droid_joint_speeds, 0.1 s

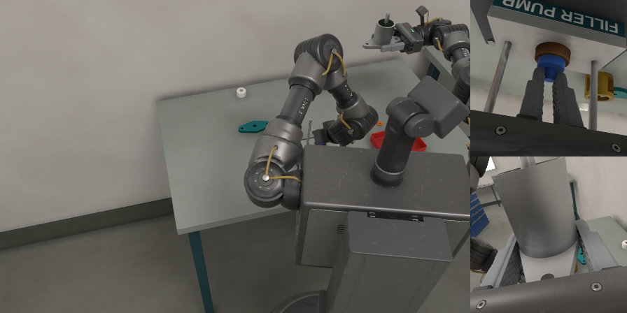R joints 94 9 -92 22 -25 98 -112, 681 -61 356, -34 94 0, 94 34 0, 58. L joints 116 -13 -132 120 -72 -21 60, 509 95 78, 60 23 -77, -34 94 1, 11. Torso joints 682. Base. Camera -578 223 1172, 66 11 -74, 12 -99 -4

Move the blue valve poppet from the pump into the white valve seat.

[0.00, -0.01, 0.00, -0.01, 0.01, 0.01, 0.01, 0.56, 0.01, 0.02, 0.00, 0.01, 0.00, 0.00, -0.02, 1.00, 0.000, 0.000, 0.000, 0.00]
